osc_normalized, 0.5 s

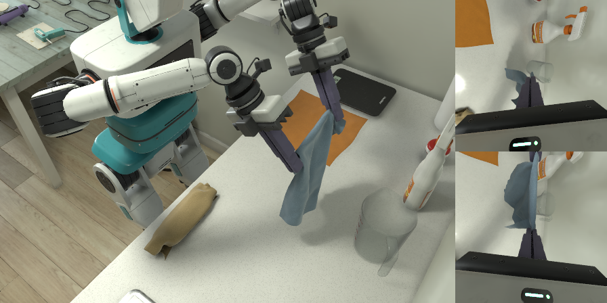R 600 -86 1183, 56 17 -81, 83 -7 56, 3. L 593 98 1184, 57 -13 -81, 82 13 55, 2. Base. Camera 864 -595 1837, -44 51 -74, 77 64 -3

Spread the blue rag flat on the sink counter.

[0.099, -0.119, -0.155, -0.029, 0.006, -0.012, 1.00, 0.089, -0.103, -0.166, 0.027, -0.001, -0.002, 1.00, 0.000, 0.000, 0.000]
